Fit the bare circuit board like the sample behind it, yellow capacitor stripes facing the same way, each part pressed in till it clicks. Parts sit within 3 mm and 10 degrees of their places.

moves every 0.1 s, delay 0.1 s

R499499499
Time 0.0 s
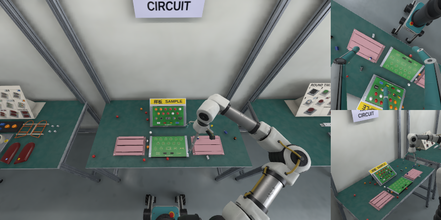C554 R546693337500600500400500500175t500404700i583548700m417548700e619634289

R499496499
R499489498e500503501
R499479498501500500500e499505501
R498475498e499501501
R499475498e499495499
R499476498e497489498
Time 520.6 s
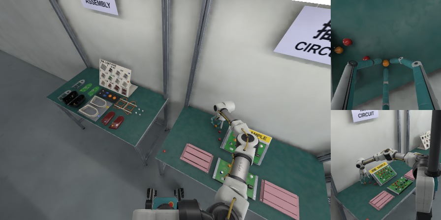C554 R616773403500600500496500600028t500479699i517510699m482510699e604667317

R498499498
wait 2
Rt500504500i497498500m504498500
hold
Rm504498500
Rt500504500i497498500m504498500
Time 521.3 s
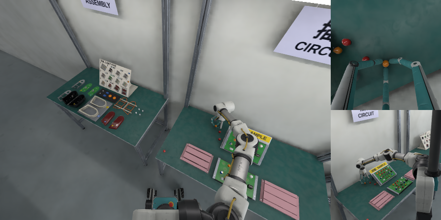C554 R615773404500600500496500600021t500483699i515509699m485509699e603668317

Ri497498500m504498500
Rt500504500m504498500
Rt500504499i494496498m506496498
Rt500517494i479487491m522487490
Rt500528487i464479481m536479480
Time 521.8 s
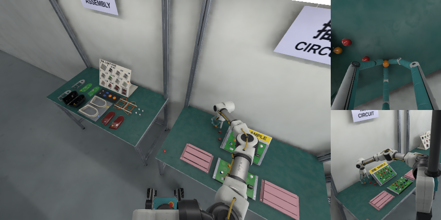C554 R615773404500600500496500600016t500485699i513507699m488507700e603668317

Rt500532485i460477477m540477476
hold
Rt500529487m539476477
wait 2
R499488497
R499477494501499500500
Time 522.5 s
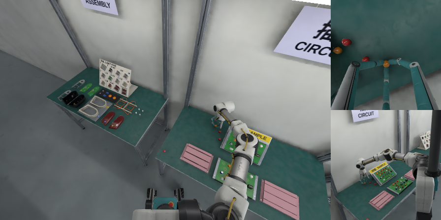C554 R615773403500600500496500600012t500488697i512508699m490507699e603668317

R499465483501496500500
R498460469501494500500
R498461454501492500500e548471455
R497466444501491501500e548474447
R497472437501490501500
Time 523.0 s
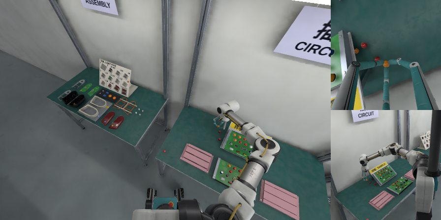C554 R615759393500600502489498599012t500488697i512508699m490507699e617658306

R496478435500490501500
R496482434500490501500
R496486433500491501500
R496488432500491501500
R496491432500491501500t500528488i460477476m539475476
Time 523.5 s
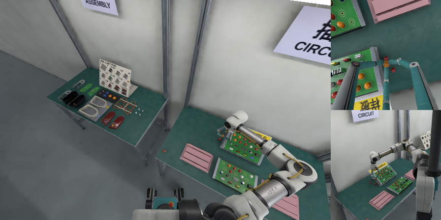C554 R614751365499600504474496597012t500488697i512508699m490507699e635653278

R496493432500490501500
R496496433500490501500
R496500432500490501500
R496503433500491500500
R498509435501491500500e500511434
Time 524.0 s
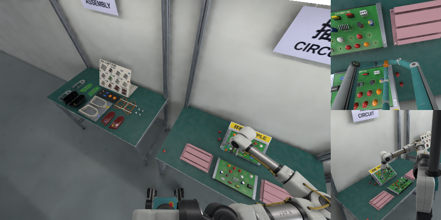C554 R612749336498600505460495592012t500488698i511508698m489507699e643657250

R499513439501491500500e496513437
R499520448501491501500e495509447
R498523460500493501500e495504462
R497524473499495500500e497500479
R496521484500497500500e498501490
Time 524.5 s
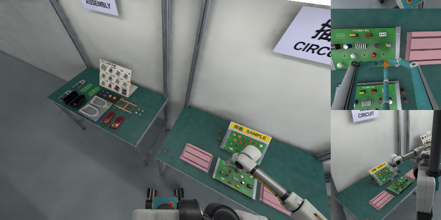C554 R612757313496600506449493586012t500488698i511508698m489507699e642661225

R496513492500498500500
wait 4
Rm540476476
hold
hold
hold
R499499500
R499499501
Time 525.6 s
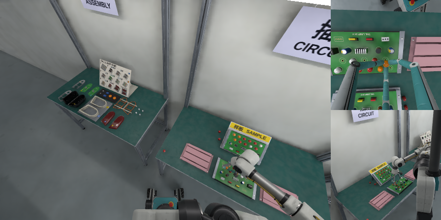C554 R611762310496600505447493585012t500488698i511508698m489507699e642661223

hold
hold
Rt500527488i461476476m541477475
R499499499
hold
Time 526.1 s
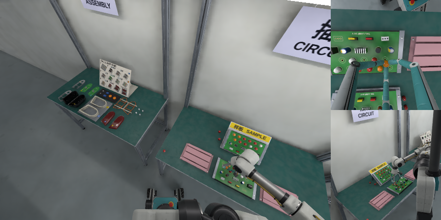C554 R611762311496600506447493585012t500488698i511507698m490507699e642661224

R499500499
R500506499
R500512500
R500516500
R500515500
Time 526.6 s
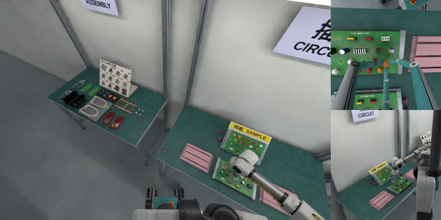C554 R612765311496600505447493585012t500488698i512507698m490507698e642661225

R500511499
R499507499501500500500
R499504499
R499503499
hold
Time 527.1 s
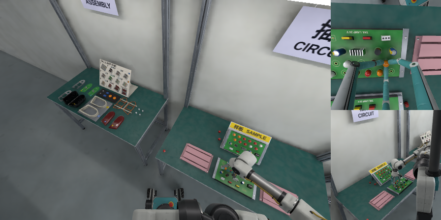C554 R612769311496600506447493585012t500488698i512507698m490507698e642660227

R499501499t500528489i460478477m540477476e501496503
hold
hold
hold
hold
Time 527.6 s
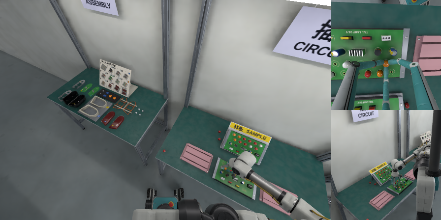C554 R612770311496600506447493585012t500488698i511507698m490507699e643659228

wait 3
R499501499
R499504499
R499506499
R499508499
R499509499
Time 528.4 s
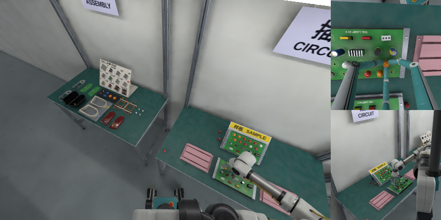C554 R612771311496600506447493585012t500488698i511507698m490507698e643659228

R499510499
R499510499t500530486i462477478m539477477
R499509499
R499505499
R499501499
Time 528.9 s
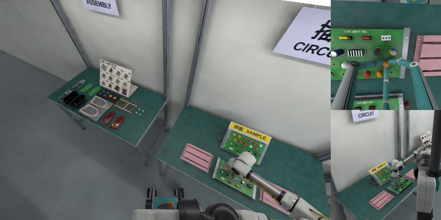C554 R613771312496600507447492584012t500488697i511507698m490506698e644659229

R499497499
R499494499
R499494499
R499494499
hold
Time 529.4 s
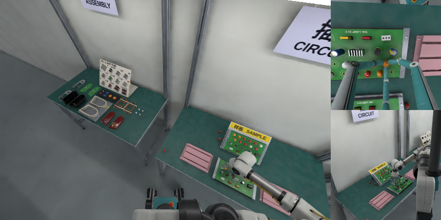C554 R612770310496600506447493585012t500488697i512507698m490507698e642659227

hold
R499496499t500515495i479488491m521488491
R499498499t500501500i499500500m500500501
Rt500499500i501500500m499500500
R499499499t500499500i501501500m499501500
Rt500499499i501500499m499501499
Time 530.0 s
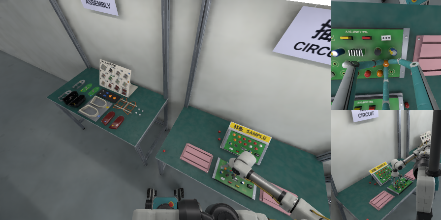C554 R612770311496600506447493585016t500486698i513508699m488507700e642659228

Rm500500499
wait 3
R499499498
hold
hold
R499495498t500501500
R499490499t500502500
R499483499
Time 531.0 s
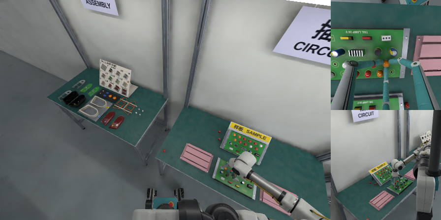C554 R612770311496600506447493585019t500485697i514508698m487508699e643659227

R499477499t500500501i500501500m499500500
R500467501500501500500t500496502i502502501m496502501e498502488
R501457503499503500500t500495502i503502501m495502501e498503488
R504448509499504500500t500495501e499503493
R506442514499505500500t500497501m498501500e500502501
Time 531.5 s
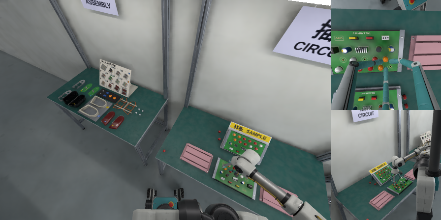C554 R612759311496600506448493585023t500483699i516510699m484509699e642659223

R506439519499506500500i501500500e502500509
R504438522499507499500e503499517
R498439523498507499500t500499500e504498525
R494441526498507500500
R495447534498507500500
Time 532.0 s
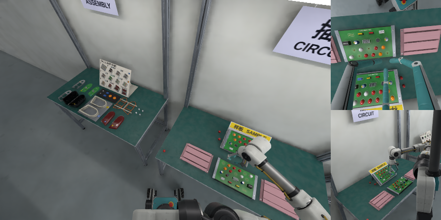C554 R614733319497600505456494590028t500480699i518510699m482510699e642659227

R499454543499507500500
R503464552499507499500
R505472557499507499500
R505483560499507500500
R505492563499507500500
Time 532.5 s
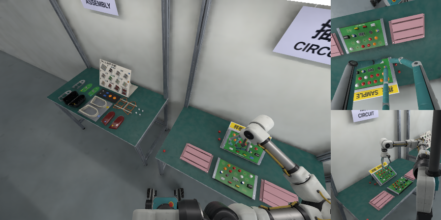C554 R615714338498600503466496594028t500479699i518510699m482510699e643654249

R505504562500507499500
R505513561500507499500
R505523558500507499500
R505531554500507499500e481498548
R504540548501507499500e481501543
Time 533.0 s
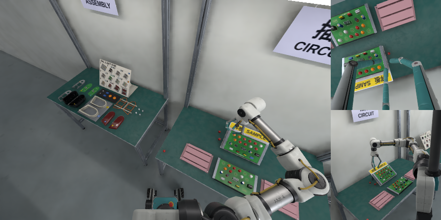C554 R618717366498600501477499597028t500479699i518510699m482510699e637650275

R504546542501507498500
R504552534501507498500
R503556528500507499500
R502558521501507499500
R501557515501506499500
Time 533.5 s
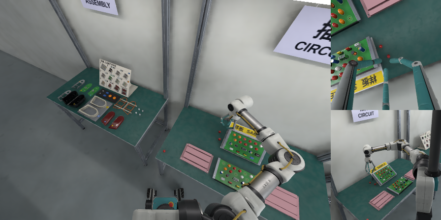C554 R620737384499600500487500599028t500479699i518510699m482510699e628653292

R500551509501506499500e487520517
R499544505500505499500e487517515
R499535501
R499527500501502500500
R499515499501501500500
